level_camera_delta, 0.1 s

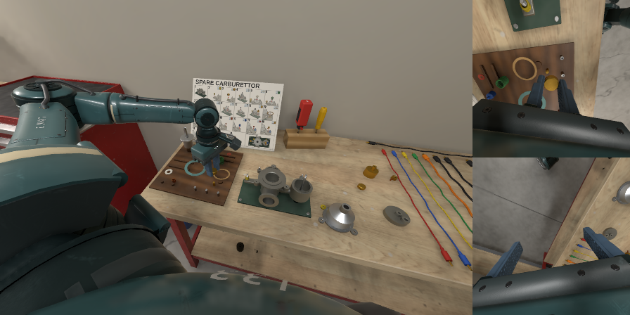R 455 232 -17, 0 100 -1, -38 0 92, 110. L -78 423 416, 0 100 0, -58 1 -82, 25. Base. Head 38 42. Camera 1333, 0 66 75, 100 0 0

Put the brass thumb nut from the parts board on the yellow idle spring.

R500500500 L546481497500489499476 B500500500
